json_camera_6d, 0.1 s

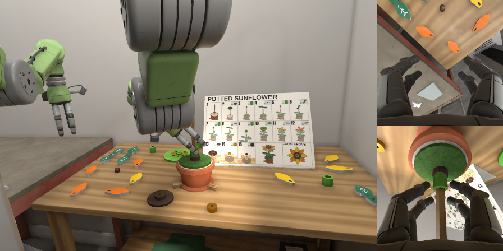R 27 66 759, 67 65 37, -29 -23 93, 38, tips 18 -27 147, 18 27 147, -18 22 146, -18 -22 146. L -435 9 798, 7 97 25, 54 18 -83, 87, tips 18 54 147, 18 -49 147, -18 -49 147, -18 49 147. Base. Camera 402, -7 -96 -26
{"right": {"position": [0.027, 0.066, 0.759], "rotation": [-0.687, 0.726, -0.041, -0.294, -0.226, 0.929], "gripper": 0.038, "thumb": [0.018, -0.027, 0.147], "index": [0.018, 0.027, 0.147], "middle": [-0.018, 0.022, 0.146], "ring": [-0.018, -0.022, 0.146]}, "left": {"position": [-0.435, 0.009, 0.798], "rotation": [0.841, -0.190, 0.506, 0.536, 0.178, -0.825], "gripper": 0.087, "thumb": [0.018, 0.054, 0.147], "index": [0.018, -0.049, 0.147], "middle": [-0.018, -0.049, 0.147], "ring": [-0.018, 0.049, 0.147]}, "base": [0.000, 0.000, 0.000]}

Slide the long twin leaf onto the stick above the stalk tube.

{"right": {"position": [0.003, 0.043, 0.746], "rotation": [-0.686, 0.727, -0.040, -0.294, -0.226, 0.928], "gripper": 0.046, "thumb": [0.018, -0.031, 0.147], "index": [0.018, 0.030, 0.147], "middle": [-0.018, 0.030, 0.147], "ring": [-0.018, -0.029, 0.146]}, "left": {"position": [-0.419, 0.015, 0.822], "rotation": [0.956, -0.139, 0.257, 0.284, 0.229, -0.931], "gripper": 0.070, "thumb": [0.018, 0.046, 0.147], "index": [0.018, -0.038, 0.147], "middle": [-0.018, -0.038, 0.147], "ring": [-0.018, 0.038, 0.147]}, "base": [0.000, 0.000, 0.000]}
